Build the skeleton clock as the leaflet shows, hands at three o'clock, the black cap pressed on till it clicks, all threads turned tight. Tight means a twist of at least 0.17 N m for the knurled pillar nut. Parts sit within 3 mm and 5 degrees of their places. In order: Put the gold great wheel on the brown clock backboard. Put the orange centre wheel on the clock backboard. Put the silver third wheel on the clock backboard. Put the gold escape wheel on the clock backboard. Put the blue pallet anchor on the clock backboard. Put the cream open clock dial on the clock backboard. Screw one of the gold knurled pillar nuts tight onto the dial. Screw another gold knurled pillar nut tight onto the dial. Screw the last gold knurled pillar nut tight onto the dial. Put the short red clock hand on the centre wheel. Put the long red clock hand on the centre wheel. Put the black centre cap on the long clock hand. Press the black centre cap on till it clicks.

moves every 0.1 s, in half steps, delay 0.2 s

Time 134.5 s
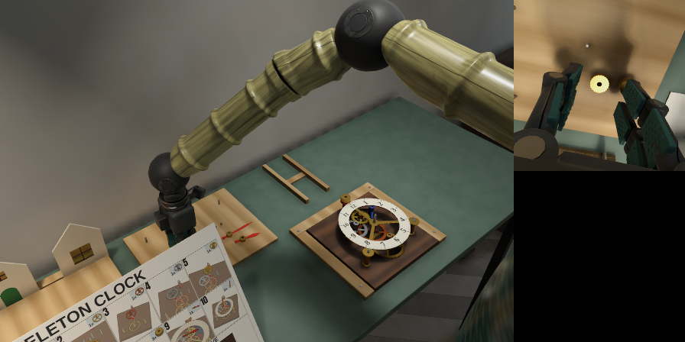C540 R455709433500600500563500422050e550576429

R501500498500400500500e518524516
R499500497500400500500
R500500500500400500500
R500500500500402500500e517524514
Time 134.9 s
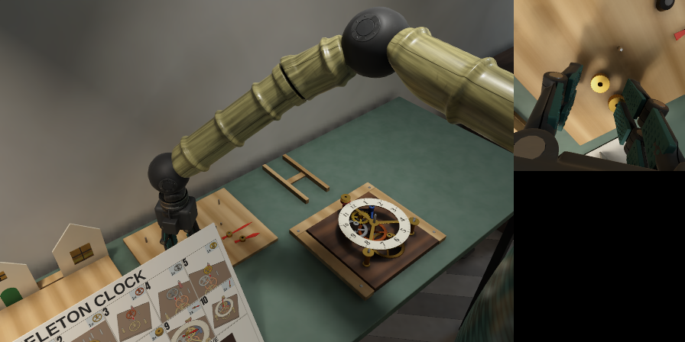C540 R455709433500600500599500488050e554582433

R500498500500418500500
R500500500500440500500
R499500497500468500500
hold
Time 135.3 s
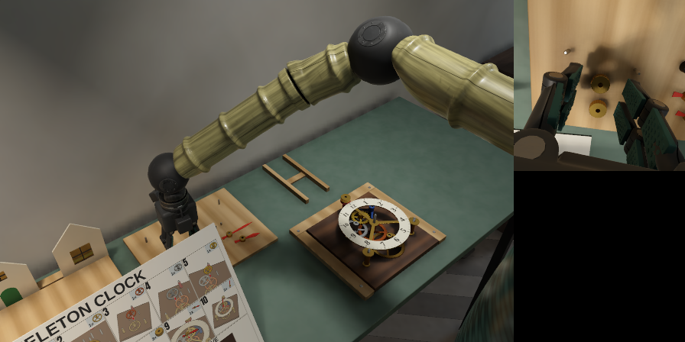C540 R455709434500600500584500555050e557586435

hold
hold
hold
hold
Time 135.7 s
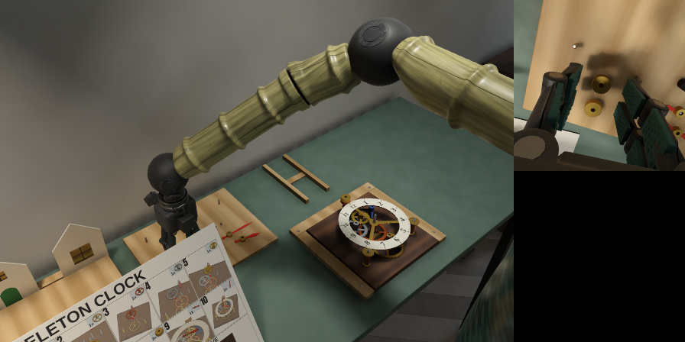C540 R455709433500600500575500566050e557587435

R500500500
R502500501
hold
R500500500
hold
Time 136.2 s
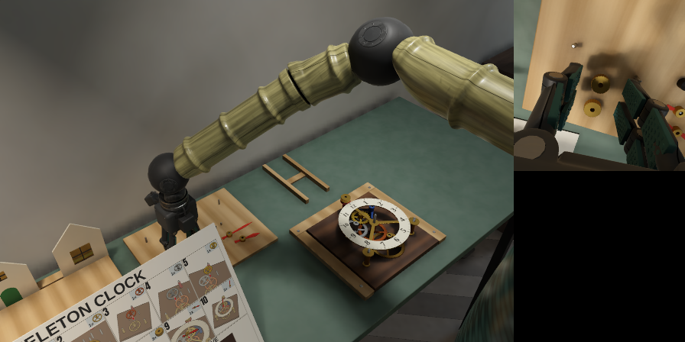C540 R455709434500600500575500566050e557587436

hold
R500510500498500499487
R502522501
R502528501
R500524500
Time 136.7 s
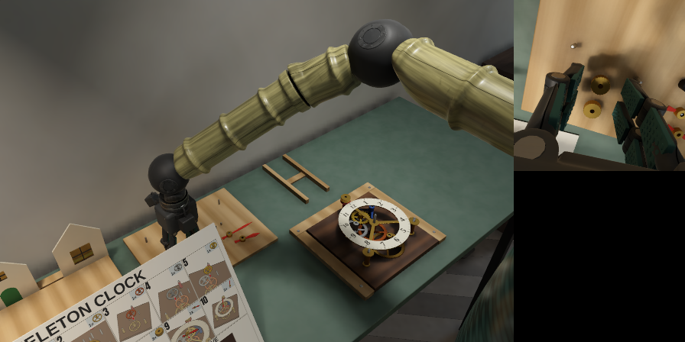C540 R455710434500600500575500566046e557588435

R498520499
R500516500
R500510500
hold
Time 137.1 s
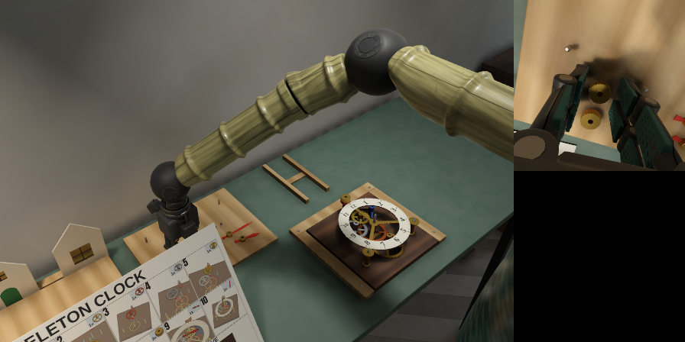C540 R455716434500600499575500566037e556591435

hold
R501498498500500500477
hold
hold
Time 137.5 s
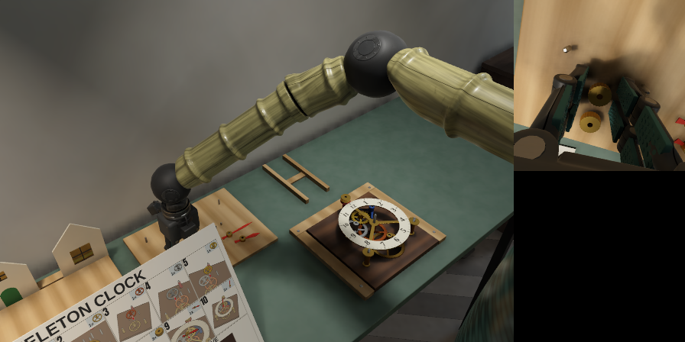C540 R455717434500600499575500566036e555592435

hold
hold
R500500500500500500492
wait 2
R500480500500498500500e507490504
R503460499e512476508
R515436499500494500500e523452514
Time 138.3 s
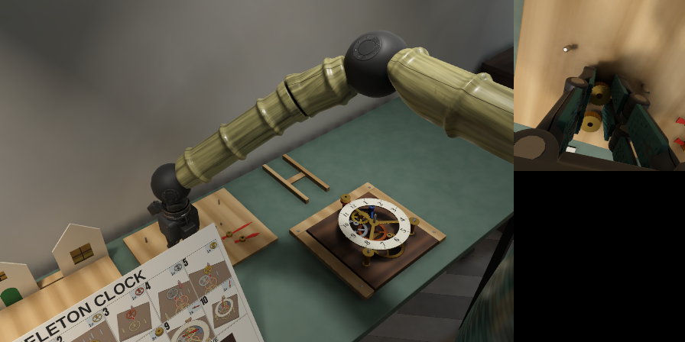C540 R455717434500600499575500566020e556592435

R532426498500490500500e537438521
R562438497500488500500e558436529
R588458495500488500500e571444535
R601476493498490499500e579454536
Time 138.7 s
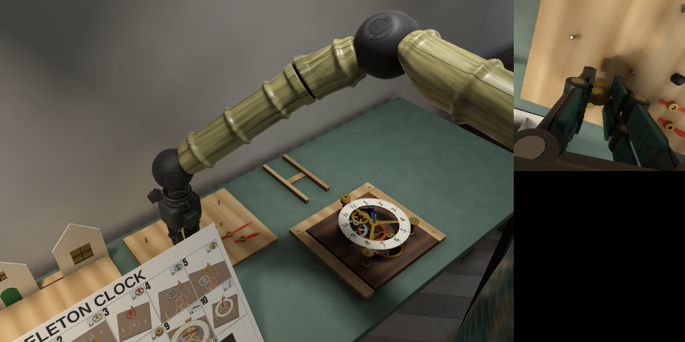C540 R458705434500600500572500570020e561583438

R606484492499490497500e578458532
R606490490499488497500e577462527
R606490492499488497500e580464526
R607492493499488497500e581470524
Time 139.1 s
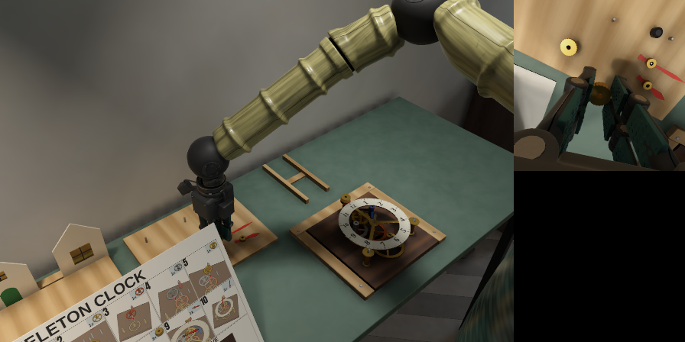C540 R479698432499600500566500575020e577571445

R606492492498488499500e582472520
R606492492498488499500e583472516
R604490492499490497500e582474514
R606490492501490498500e584478513
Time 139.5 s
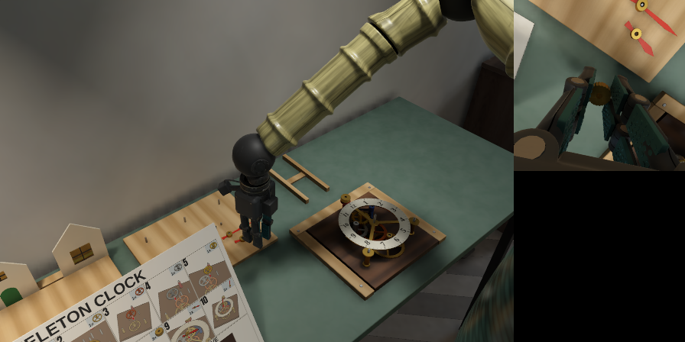C540 R502696431499600500558500581020e595563450

R606490492501488498500
R606490492499488497500
R604490492499488497500e592480502
R604490492498488499500e597488500
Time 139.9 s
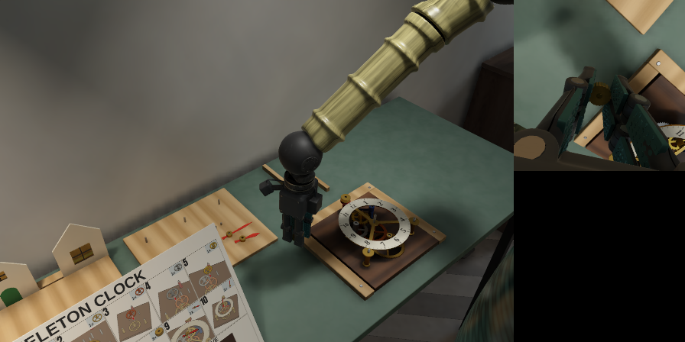C540 R525694429499600501551500586020e614558453

R604492492500488500500e598486496
R601492493501490498500e592490494
R593496492499490497500e587496492
R567514494499490497500e560506496
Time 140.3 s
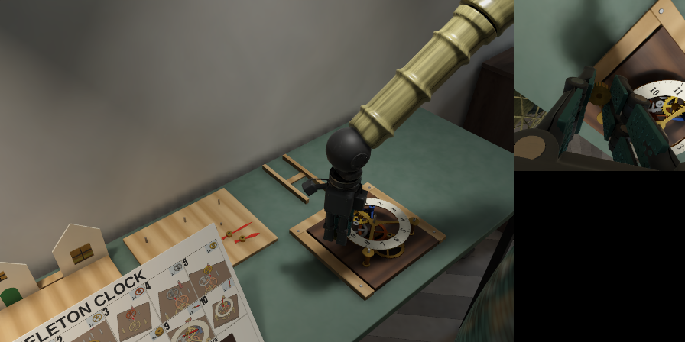C540 R548692427499600500543500590020e635554453

R543534497501490498500
R520538498501492498500
R503528499500494500500
R498516499
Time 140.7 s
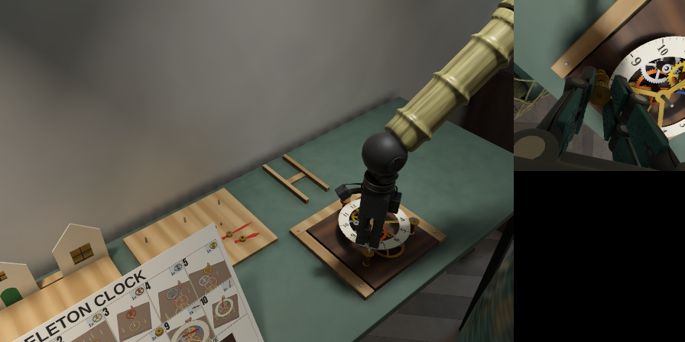C540 R564695426500600500536500593020e649555452

hold
hold
R500500500
hold
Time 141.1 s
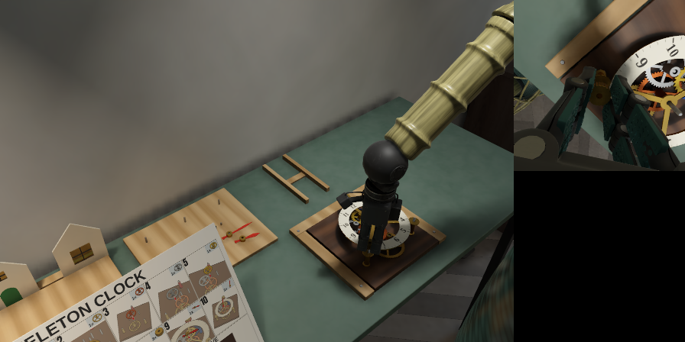C540 R564699426500600500533500594020e647557453

hold
R500502500500496500500
R501506503500492500500
R501508503500486500500
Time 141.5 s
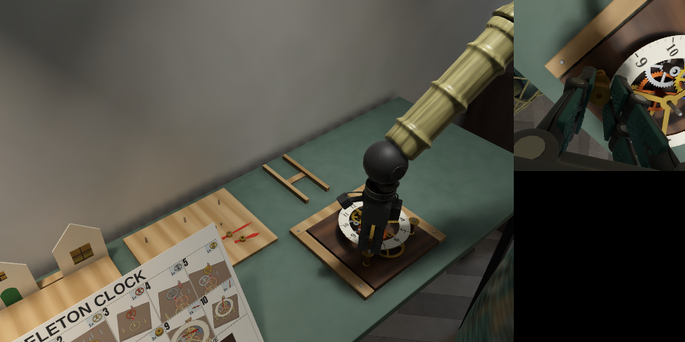C540 R564699426500600500534500594020e647557453

R500508500500478500500e493504502
R498506499500470500500e493502502
R498506499500466500500
R500506500500464500500
